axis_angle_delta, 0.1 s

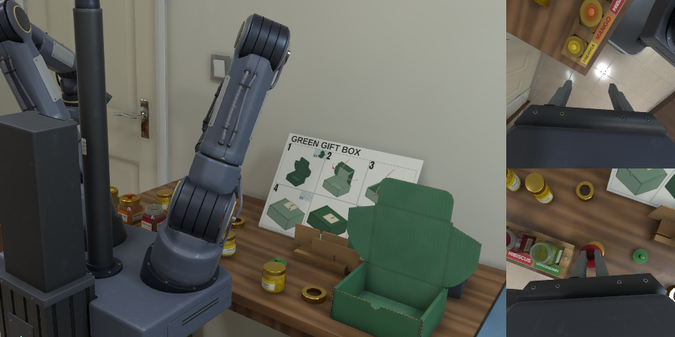R 340 -29 134, 40 18 -90, 42 -91 1, 14. L 230 400 241, 0 0 -100, -89 -45 0, 70. Base. Camera -708 -857 686, 78 54 -31, 58 -81 4

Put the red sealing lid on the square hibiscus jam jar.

right position: -0.9 5.3 0.7; rotation: 0.02 0.04 1.00 8.5; gripper: 0.8
left position: 0.0 0.0 0.0
